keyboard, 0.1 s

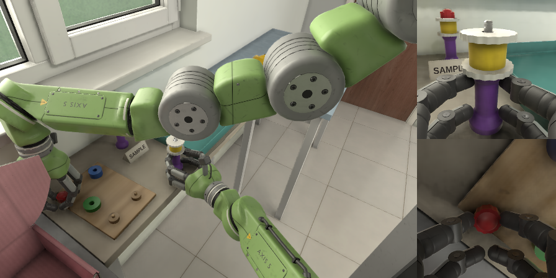R -315 524 376, 2 100 -6, 97 0 22, 21, tips 18 -18 146, 18 20 146, -18 8 143, -18 -10 143. L -55 513 513, -63 10 77, 77 0 63, 20, tips 18 18 147, 18 -18 147, -18 -21 147, -18 21 147. Base. Camera 548, 4 65 76, 100 -6 0

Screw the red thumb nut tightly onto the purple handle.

R> x16 thumb 0 -2 2 index 0 4 3 middle 0 3 4 ring 0 -4 4 L> x18 thumb 0 -11 -8 index 0 13 -11 middle 0 13 -12 ring 0 -13 -12
